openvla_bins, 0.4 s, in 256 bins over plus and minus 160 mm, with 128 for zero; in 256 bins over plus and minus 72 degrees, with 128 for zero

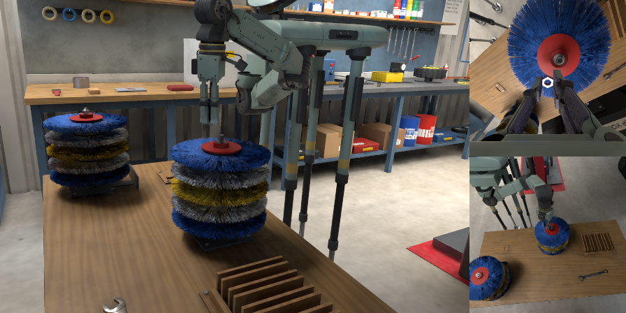R -60 -102 920, -4 95 32, -14 31 -94, 19. Base. Camera 502, 4 -95 -31

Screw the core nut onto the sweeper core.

134 141 116 128 123 127 32 128 128 128
